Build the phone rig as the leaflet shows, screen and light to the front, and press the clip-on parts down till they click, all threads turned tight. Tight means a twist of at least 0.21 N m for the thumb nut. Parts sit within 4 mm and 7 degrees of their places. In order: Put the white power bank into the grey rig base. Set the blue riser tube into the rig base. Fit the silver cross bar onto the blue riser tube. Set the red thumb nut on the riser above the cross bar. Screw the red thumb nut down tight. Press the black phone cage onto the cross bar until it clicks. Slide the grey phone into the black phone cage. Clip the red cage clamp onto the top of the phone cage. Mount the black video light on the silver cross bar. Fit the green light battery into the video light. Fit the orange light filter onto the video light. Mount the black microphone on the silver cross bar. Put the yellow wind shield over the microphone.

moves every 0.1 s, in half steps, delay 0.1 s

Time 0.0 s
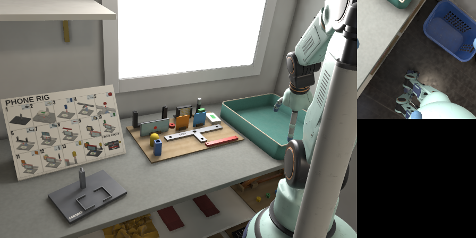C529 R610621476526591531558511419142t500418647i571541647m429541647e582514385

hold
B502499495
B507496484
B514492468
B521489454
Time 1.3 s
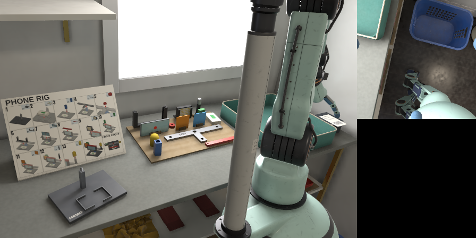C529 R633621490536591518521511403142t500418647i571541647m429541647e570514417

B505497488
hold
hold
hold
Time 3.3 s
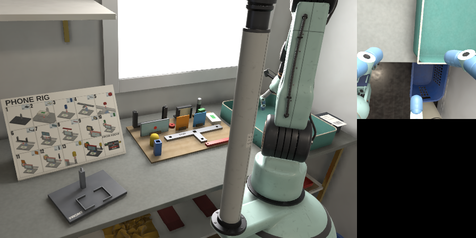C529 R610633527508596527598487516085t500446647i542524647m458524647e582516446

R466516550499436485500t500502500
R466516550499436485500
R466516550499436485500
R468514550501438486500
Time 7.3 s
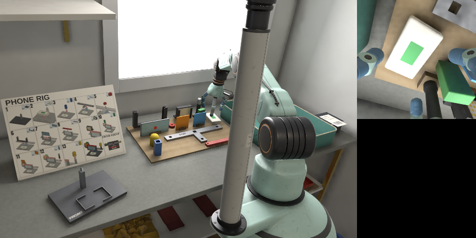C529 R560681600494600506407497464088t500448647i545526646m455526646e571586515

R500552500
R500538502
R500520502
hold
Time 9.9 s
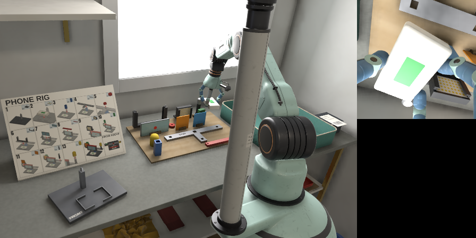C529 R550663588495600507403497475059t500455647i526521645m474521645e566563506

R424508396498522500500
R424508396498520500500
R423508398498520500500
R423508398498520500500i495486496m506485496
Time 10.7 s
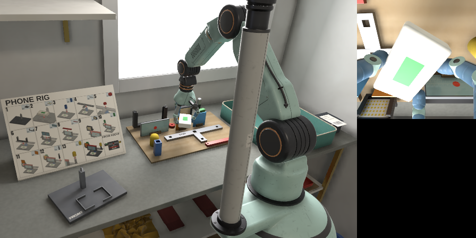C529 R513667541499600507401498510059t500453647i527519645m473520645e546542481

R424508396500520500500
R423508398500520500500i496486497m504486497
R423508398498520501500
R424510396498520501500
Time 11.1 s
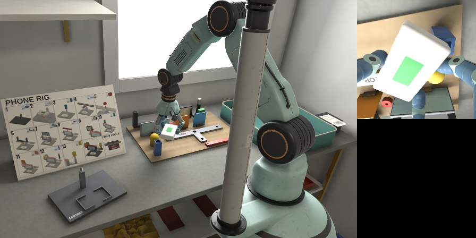C529 R498668521500600508403498523059t500453647i527519645m473519645e539540474

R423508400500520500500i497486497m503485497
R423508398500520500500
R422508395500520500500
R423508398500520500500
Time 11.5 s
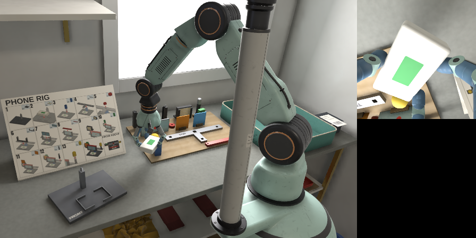C529 R479671495501600508408498539059t500453647i527519645m473519645e526541461

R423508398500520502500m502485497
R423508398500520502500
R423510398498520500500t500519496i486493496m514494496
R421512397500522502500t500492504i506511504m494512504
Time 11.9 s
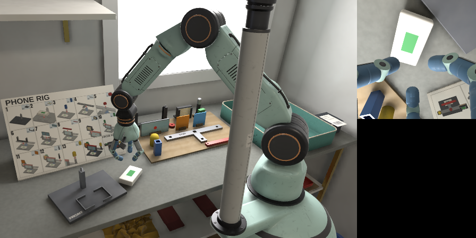C529 R461673473502600508415498553036t500473642i525506642m475505642e515546450

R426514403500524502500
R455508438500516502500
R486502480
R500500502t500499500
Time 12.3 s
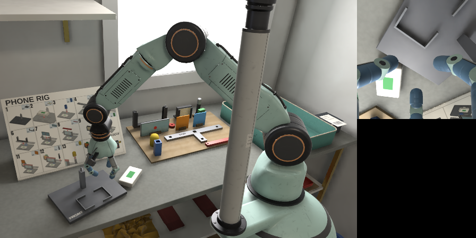C529 R449675456503600508423497564054t500465647i530517646m470517646e509551443

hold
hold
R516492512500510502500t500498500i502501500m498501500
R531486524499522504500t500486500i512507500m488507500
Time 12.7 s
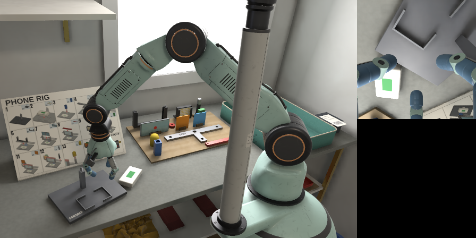C529 R449675457503600507424497565056t500464647i531518647m469518646e510550444

R540500530497536503500t500484500i514508500m487508500
R538516529495548505500
R525516518494556507500
R512508509495560505500
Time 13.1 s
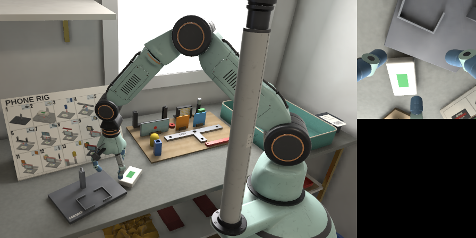C529 R457675463500600504447497585085t500449647i544525647m457525646e514547448

R507504506495560505500
R505502503493560504500m499500500
R505502503493560504500
R509506506493558504500
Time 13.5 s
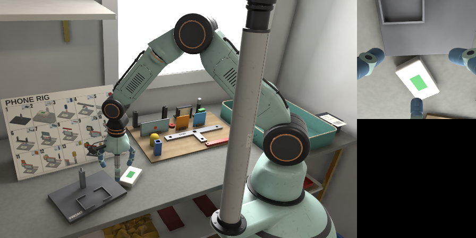C529 R458676464498600500491500600087t500448647i545526647m456526646e515546450

R526520520493552503500
R543536535494542501500
R540540532496526501500
R525534518498514501500
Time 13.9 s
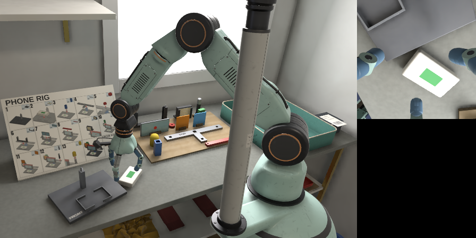C529 R465682469495600496527505596088t500448647i545526647m455526646e517548456

R511520507500506500500
hold
hold
hold
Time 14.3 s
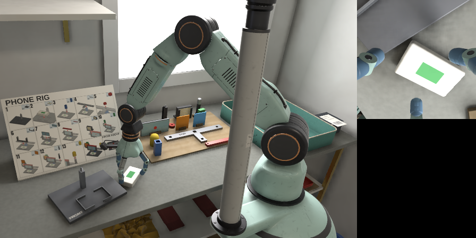C529 R467685470495600496531505595088t500448647i545526647m455526646e516549457

Rt500512500
Rt500505503
Rt500511500
Rt500518496
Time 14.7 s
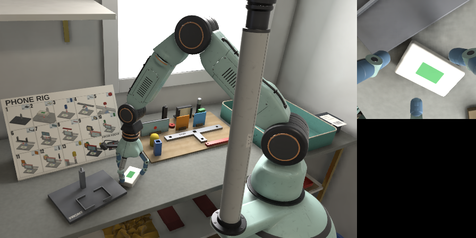C529 R467685470495600496531505595083t500455649i545526647m455526646e516549457

Rt500518496
Rt500517495
Rt500516493
Rt500516492
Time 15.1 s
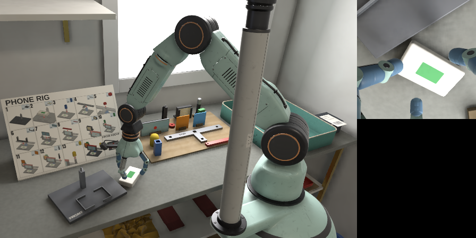C529 R467685470495600496531505595068t500478642i545526647m455526646e516549457

Rt500514493
Rt500511495
Rt500510496
Rt500509496
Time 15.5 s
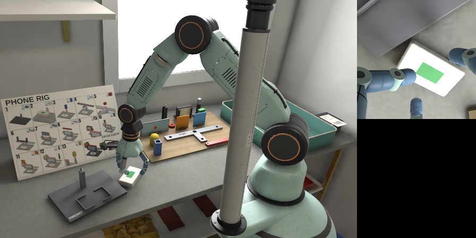C529 R467685470495600496531505595058t500492635i545526647m455526646e516549457

R500502500t500520487
R502518500t500519486
R501534502t500518485
R500536502t500516485
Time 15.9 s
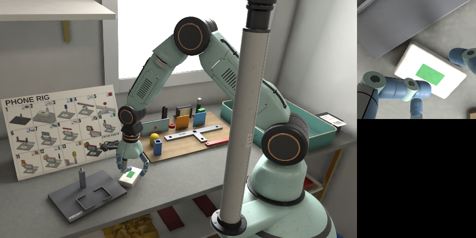C529 R468689470495600496531505595063t500515620i545526647m455526646e514551458

R500526500t500514485
R500514500t500509486
hold
Rt500500494
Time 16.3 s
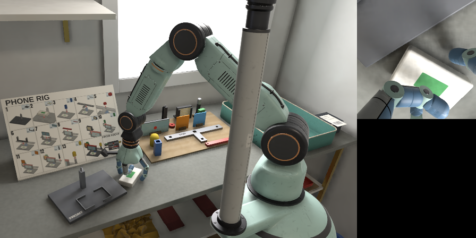C529 R468693470495600496531505595072t500528604i545526647m455526646e513554459

Rt500499495
Rt500499497i491495500m509495500
Ri484491500m515491500
Rm515491501
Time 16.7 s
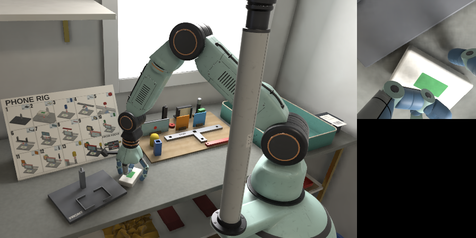C529 R468693470495600496531505595066t500527599i542524647m459524646e513554459

Ri486492500m514492500
Ri486492499m514493499
Rt500501501i484493499m517493498
Ri484495498m516495498
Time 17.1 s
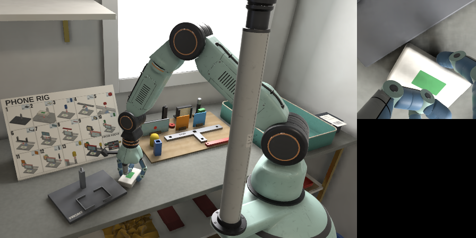C529 R468692471495600496531505595052t500528600i533515649m466515648e513554459

Rt500501501i484497497m516497497
Rt500500502m516497497
Rt500500502
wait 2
R497472495500502500500
R491446488
R471442466500504502500
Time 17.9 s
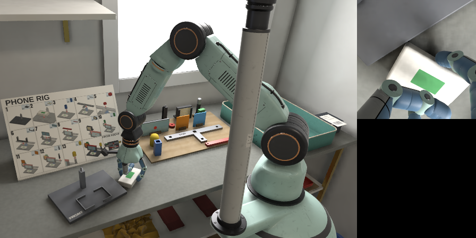C529 R467688470495600496532505595052t500528603i533516649m466516649e515550457

R454454444500508500500
R443472435500512500500
R448488441500516500500
R466494461500524500500
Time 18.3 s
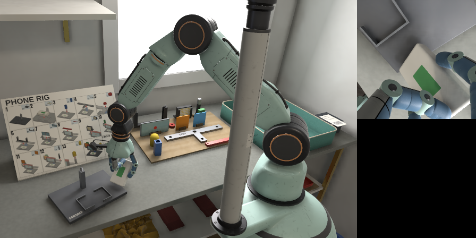C529 R459680460494600497537505593052t500528603i533516649m466516649e514548450

R482496481500530500500
R490498489500534500500
R489498485500534500500
R474498469500526500500
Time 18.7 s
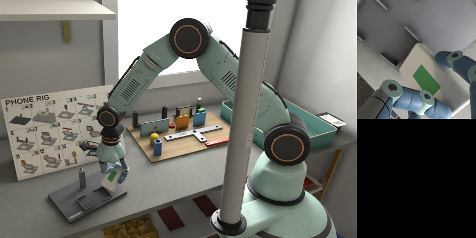C529 R453680454494600498556505583052t500528603i533515649m466516649e512549446

R458500451500520500500
R448506441500514500500
R447514436500510502500t500500502i484493496m516493496
R463522454500506502500i492497498m507497498
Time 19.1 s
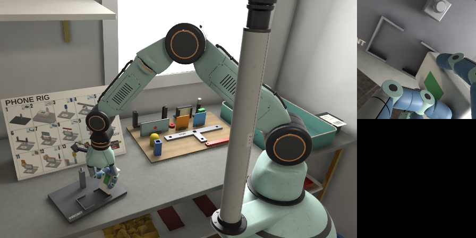C529 R444680444494600499569505572037t500528602i522514647m478514647e506554439

R481526477
R493518494
Rt500500499
R500500500
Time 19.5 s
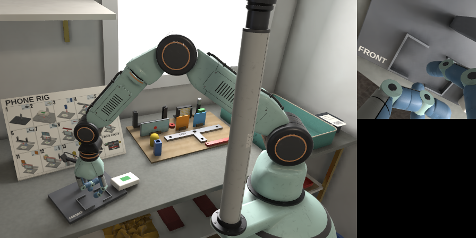C529 R440684439494600499571505570032t500528603i517513645m482513646e503557437

hold
Rt500496509i499496501m502497501
R500478500t500465537i509502501m492503501
R502446500t500433543i519509501m481509501
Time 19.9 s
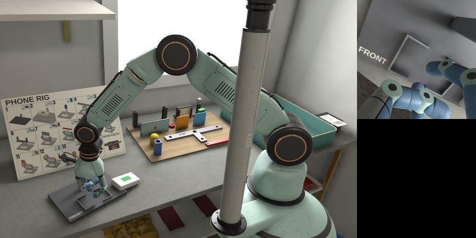C529 R440683439494600499571505570027t500522614i518511646m482512647e504556437

R510420511502494511500t500426532i529516500m471515500
R523406524505488524500t500451512i526515500m474514500
R539410542512480529500t500472501
R552424559519470531500t500487499
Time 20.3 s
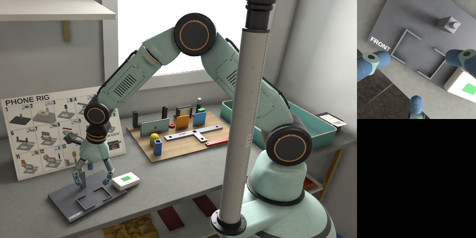C529 R444663444478598503563512577089t500451647i547527647m453527647e519539438

R545454552520460521500t500492500
R531484536519450505500t500497500
R514500520519444496500
R506504510520444494500
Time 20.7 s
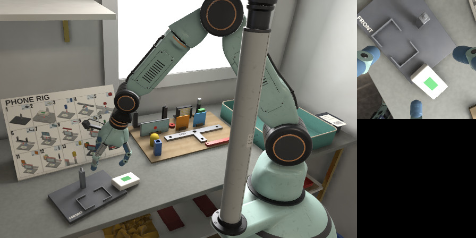C529 R451657453468595507535505593098t500443647i549528647m451528647e528532441

R505502505520442494500
R505502505520442494500
R505502505519442496500
R505502505519444496500
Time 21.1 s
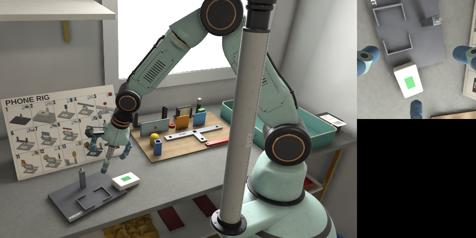C529 R452658454469595507486488598098t500443647i549528647m451528647e529532441

R503502505520444494500
R504504507518442494500
R519526525510448492500
R540554550503458486500
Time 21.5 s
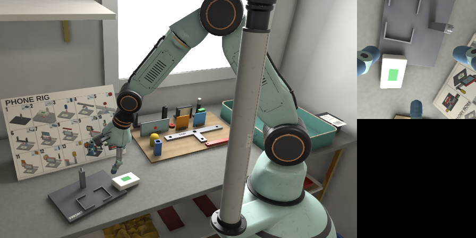C529 R455660457470595506447478582098t500443647i549528647m451528647e528533443

R544570558492466482500
R534570549480472479500
R521560534477478482500
R514546520484486490500
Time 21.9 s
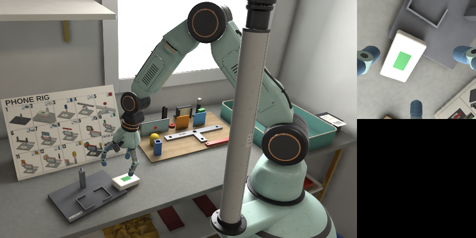C529 R463675467484598491428495570098t500443647i549528647m451528647e522542455

R508528510491494494500
hold
R500502500
hold
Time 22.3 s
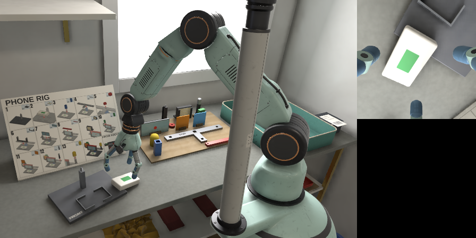C529 R464679468487598486427500568098t500443647i549528647m451528647e520546458

hold
R500520500
R500546502500498502500
R500554502
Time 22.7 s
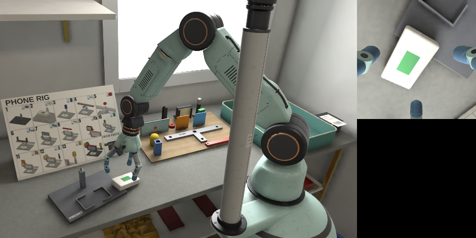C529 R464682468487598486426500568098t500443647i549528647m451528647e519547458

R500546500
R500528498
hold
R500502500
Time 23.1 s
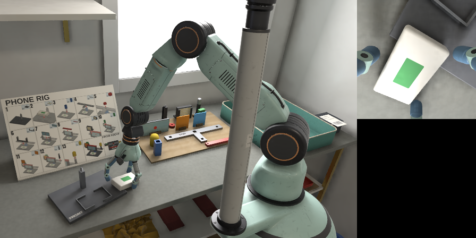C529 R464690468486598486426499567098t500443647i549528647m451528647e514553461

hold
Rt500503500i498499500m502499500
Rt500513500i490494500m510495500
hold
Ri490494500m510494500
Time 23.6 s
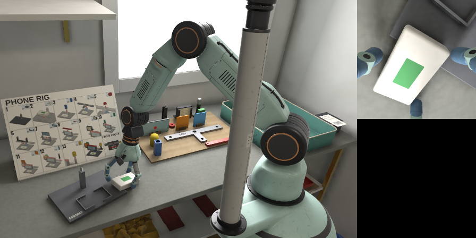C529 R464691468486598486426499567082t500453647i543525647m457525647e514553461

Rt500511500i490494500m510494500
Rt500501500i498499500m502499500
Rt500510498i489493498m511493497
Rt500519495i480486494m520486493
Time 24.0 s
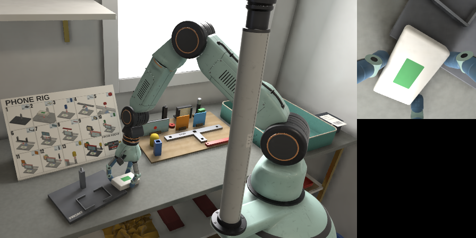C529 R464691468486598486426499567074t500454647i538523647m462523647e514553461

Rt500524493i475483490m525483490
Rt500524493i480483492m519484493
Rt500530492i484481493m515482494
Rt500528493i492481496m508482496
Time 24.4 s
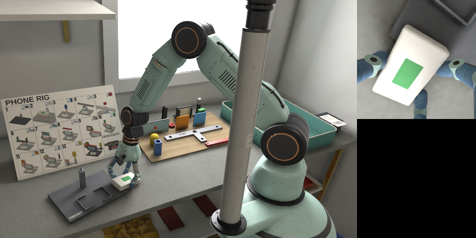C529 R464691468486598486426499567055t500455647i523521643m477520643e514553461

Ri494480496m506481496
R500498500i495479495m505480495
R500488500
R500474500t500529492i496479495m504480495
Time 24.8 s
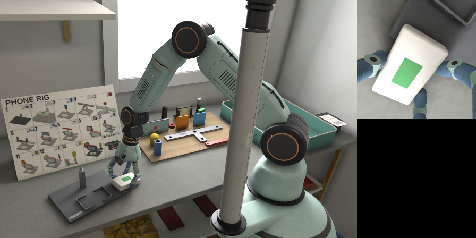C529 R464690468486598486426499567055t500454647i523519644m477519644e515553461

R500466500i497479495m503480496
R500464500i498479495m502480496
R502476500m501480496
R502490500i485486492m515486492
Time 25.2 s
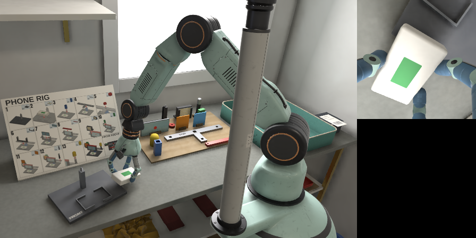C529 R464683468486598486426499567055t500453647i524518644m477518644e517549459

R500498500
hold
hold
R485498484i489483493m510484493
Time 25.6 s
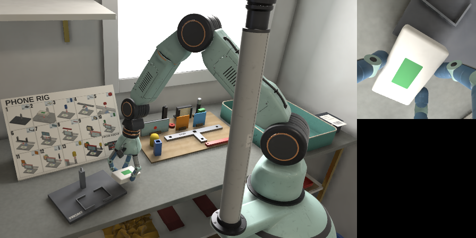C529 R464683468486598486426499567052t500454647i520520643m480520643e518548459

R464498463502500499500
R450500449506502493500
R447500446509504490500m510483494
R453498454511506486500
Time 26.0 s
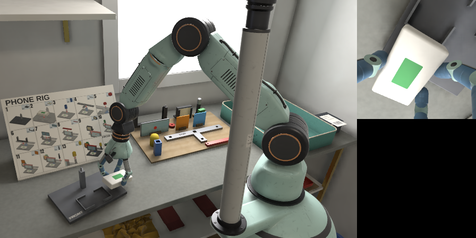C529 R456683460490599489427500568052t500454647i520520643m480520643e514550454

R462498462514508485500i490482494m509482494
R458500459511508486500
R448500449506504493500
R454504452503502497500
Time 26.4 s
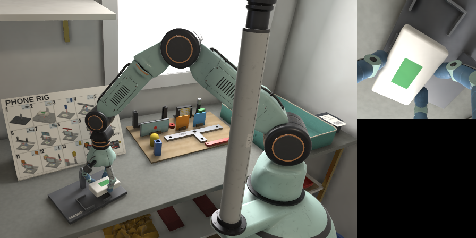C529 R444683449500600497430502572052t500454647i520520644m480519643e505557443

R467510466502500499500i491481493
R484510482
hold
R500498500
